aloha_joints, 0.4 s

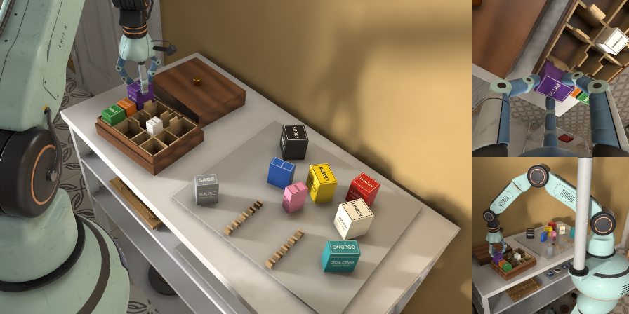R joints -40 50 83 -3 44 -144, 441 381 112, 0 0 -100, -99 -12 0, 40, tips 0 -27 145, 25 14 146, -25 15 146. Torso joints 322. Base. Camera -69 -485 824, 51 49 -71, 73 -68 5
[-0.705, 0.868, 1.456, -0.061, 0.769, -2.515, 0.28, 0.000, -0.027, 0.145, 0.025, 0.014, 0.146, -0.025, 0.015, 0.146, 0.322, 0.000, 0.000, 0.000]

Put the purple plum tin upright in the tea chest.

[-0.703, 0.923, 1.447, -0.064, 0.722, -2.513, 0.18, 0.000, -0.018, 0.142, 0.007, 0.009, 0.139, -0.007, 0.010, 0.139, 0.322, 0.000, 0.000, 0.000]
